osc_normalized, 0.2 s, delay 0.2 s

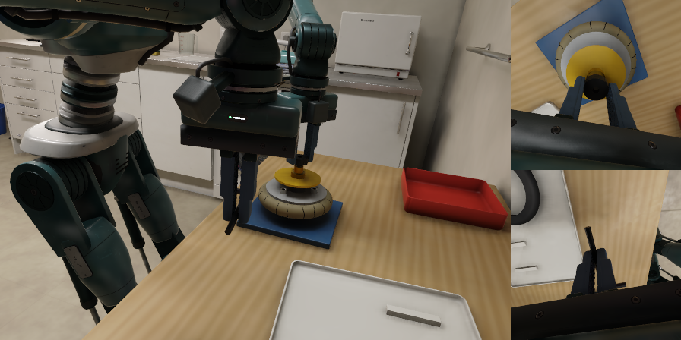R 397 -400 182, 0 0 -100, -100 1 0, 6. L 451 -77 135, 0 0 -100, 78 63 0, 30. Base. Camera 463 -737 371, -14 91 -38, 98 17 6

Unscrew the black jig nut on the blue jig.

[0.000, 0.000, 0.000, 0.000, 0.000, 0.000, 1.00, 0.000, 0.000, 0.000, 0.004, 0.008, 0.668, 0.99, 0.000, 0.000, 0.000]
